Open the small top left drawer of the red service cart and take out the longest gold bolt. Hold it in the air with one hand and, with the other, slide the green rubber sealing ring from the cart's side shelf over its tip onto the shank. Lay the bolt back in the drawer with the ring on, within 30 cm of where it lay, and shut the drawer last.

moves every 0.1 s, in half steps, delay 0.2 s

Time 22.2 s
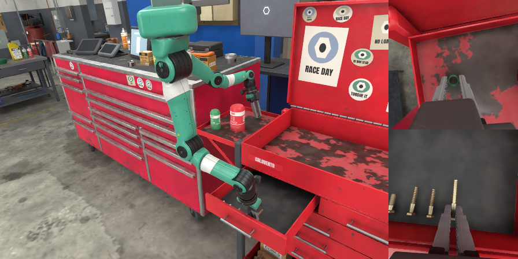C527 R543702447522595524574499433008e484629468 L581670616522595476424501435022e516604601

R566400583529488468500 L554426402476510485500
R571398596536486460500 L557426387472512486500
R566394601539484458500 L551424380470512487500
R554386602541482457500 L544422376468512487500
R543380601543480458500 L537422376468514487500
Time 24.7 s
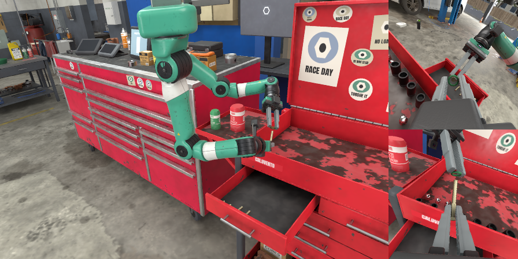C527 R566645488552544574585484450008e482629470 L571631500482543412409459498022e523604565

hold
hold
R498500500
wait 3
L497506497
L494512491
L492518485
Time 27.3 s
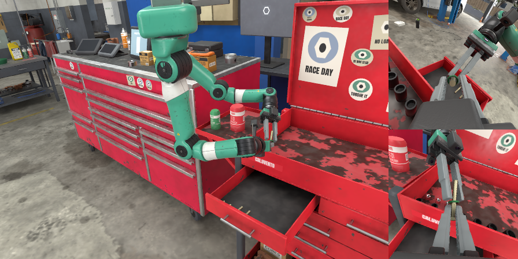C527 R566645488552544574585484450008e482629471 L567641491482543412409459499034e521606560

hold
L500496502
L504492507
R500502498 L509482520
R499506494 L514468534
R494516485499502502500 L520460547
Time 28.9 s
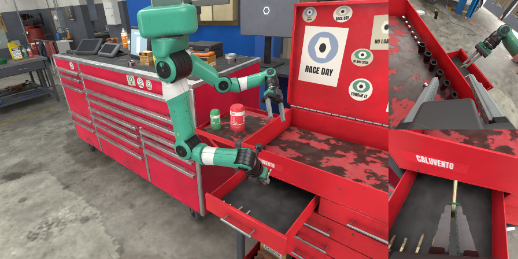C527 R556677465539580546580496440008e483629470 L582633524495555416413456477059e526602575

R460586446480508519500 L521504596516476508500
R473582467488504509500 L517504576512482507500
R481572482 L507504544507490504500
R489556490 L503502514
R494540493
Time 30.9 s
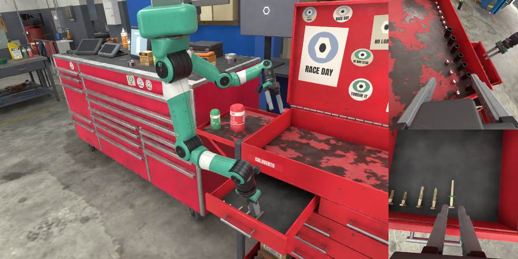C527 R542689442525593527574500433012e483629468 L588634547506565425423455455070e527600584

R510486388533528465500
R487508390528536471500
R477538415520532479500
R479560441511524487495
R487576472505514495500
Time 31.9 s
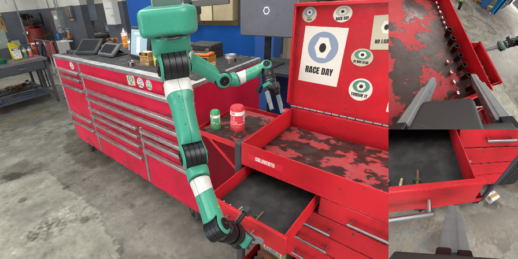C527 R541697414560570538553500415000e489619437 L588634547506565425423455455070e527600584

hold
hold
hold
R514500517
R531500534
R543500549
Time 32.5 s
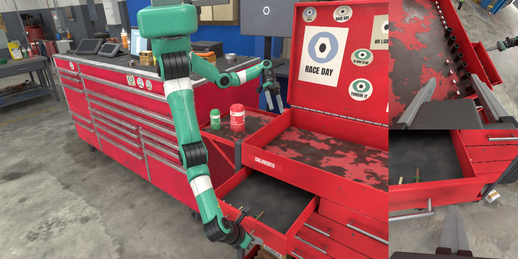C527 R541698415560571538553500415000e489619437 L588634547506566425423455455070e527600584

R550500552
R558500562
R572500577502500500500
R580500581
R580500583
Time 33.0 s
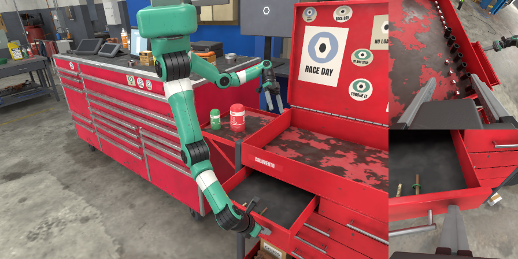C527 R552698426559571538553500415000e490623447 L588634547506566425423455455070e527600584

R580500583
R581498585
R581498585
R578498584
R575498580
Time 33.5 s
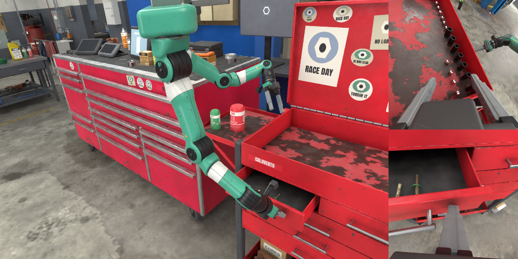C527 R571698446559571538553501415000e494625457 L588634547506566425423455455070e526600584

R569498574
R559498564
R548498552
R537500542
R531500534
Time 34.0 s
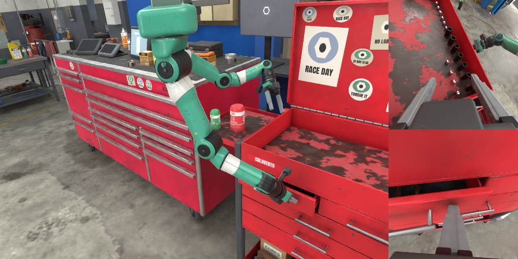C527 R588698463559571538553500415000e502624461 L588634547506566425423455455070e526600584

R520500522
hold
hold
hold
R485494479500500500510
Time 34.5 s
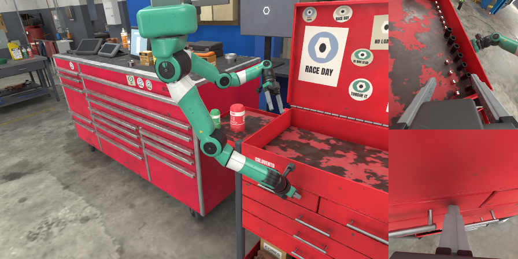C527 R592698468559571538553501415000e507622462 L588634547506565425423455455070e527600584

R464486453502500500537
R443476434
R438468431500500500540
R437460435498500500540
R436460441499500502539
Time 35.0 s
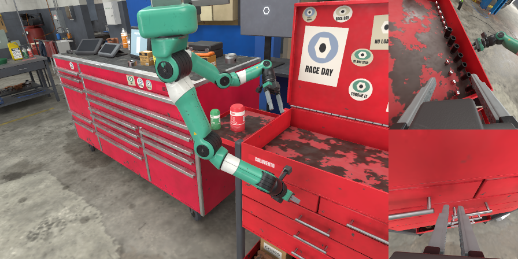C527 R585695459559571538553501415023e501624461 L588634547506565425423455455070e527600584

R456472461
R479488482
R495498497500500500500
hold
hold
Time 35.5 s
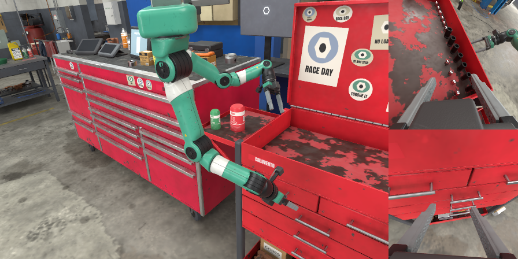C527 R575688450559572538553501415070e493627461 L588634547506565425423455455070e527600584

hold
hold
hold
hold
hold
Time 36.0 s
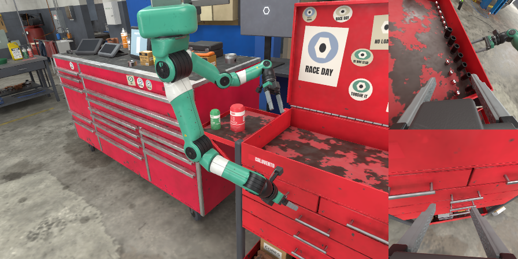C527 R575688450559572538553501415070e492627462 L588634547506566425423455455070e527600584

hold
hold
hold
hold
hold
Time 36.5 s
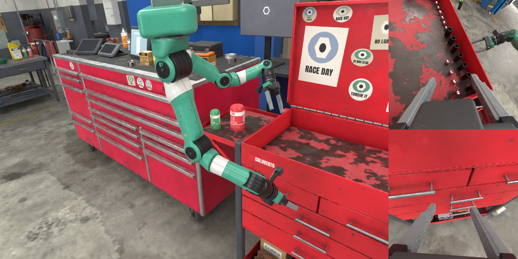C527 R575688450559572538553501415070e492627462 L588634547506566425423455455070e527600584

done
